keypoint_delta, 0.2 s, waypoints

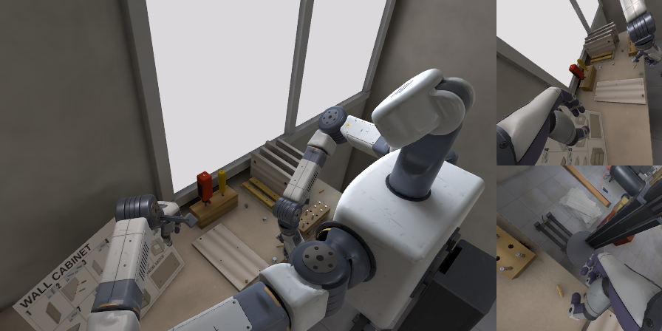R 170 991 742, -31 88 37, 69 47 -55, 24, tips 17 20 106, 16 74 107, 6 44 74, -10 40 66, -22 39 60. L -176 711 566, 0 100 0, -12 0 -99, 26, tips 15 -26 125, 24 -67 125, 6 -67 125, -10 -40 66, -21 -39 60. Base. Camera 1031, 2 64 77, 100 -4 0

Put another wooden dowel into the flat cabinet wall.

R516503513490499493507501502t500500500i500499500m500500500r500500500l500500500 L501501500500500505499500496t500501500i500500500m501500500r500500500l501500500 B500499500
